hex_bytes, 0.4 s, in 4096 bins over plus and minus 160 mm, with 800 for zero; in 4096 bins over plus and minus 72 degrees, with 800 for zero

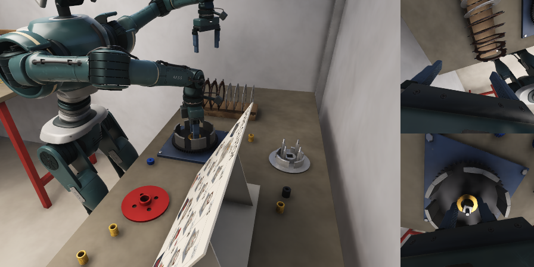R -34 486 792, -1 100 -1, 22 -1 -98, 43. L 21 270 1177, 0 100 0, -76 0 -66, 110. Base. Camera 531, -2 52 85, 100 3 0

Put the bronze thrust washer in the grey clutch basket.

8017FF823800800800B27800800800800800800000800800800
